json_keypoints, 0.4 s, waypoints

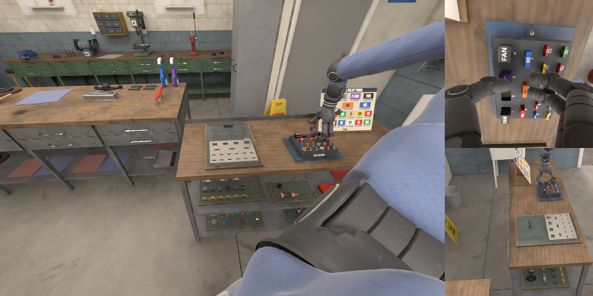R 384 -933 73, -4 3 -100, -84 54 5, 30, tips 0 -26 155, 15 27 160, -15 27 160. Base. Head -37 40. Camera 119 -57 612, 61 -46 -65, -61 -80 0
{"arm": {"points": [388.8, -936.4, 192.5, 404.9, -946.9, 71.4, 362.6, -919.7, 73.9], "thumb": [0.0, -25.7, 155.3], "index": [15.2, 27.3, 159.9], "middle": [-15.2, 27.3, 160.3]}, "base": [0.0, 0.0, 0.000], "head": [-0.650, 0.700]}

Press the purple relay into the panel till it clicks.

{"arm": {"points": [395.1, -930.5, 201.9, 412.9, -941.9, 79.9, 361.3, -908.7, 84.7], "thumb": [0.0, -37.4, 165.9], "index": [15.2, 27.9, 159.8], "middle": [-15.2, 27.8, 160.2]}, "head": [-0.648, 0.701]}
